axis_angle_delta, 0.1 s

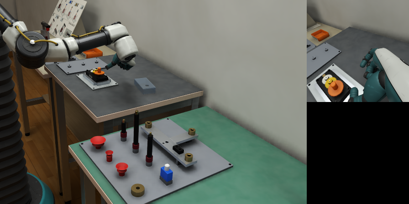R 469 -362 81, -17 67 -72, 96 26 2, 32, tips 16 15 108, 16 79 108, 7 43 74, -10 40 63, -22 40 57. Base. Camera -303 -1439 567, 61 65 -44, 74 -67 5

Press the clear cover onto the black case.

position: 2.1 -3.1 -0.2; rotation: -0.40 -0.04 -0.92 9.5; gripper: 3.2; middle: 0.0 0.0 0.1; ring: 0.0 0.0 0.1; little: 0.0 0.0 0.1
base: 0.0 0.0 0.0
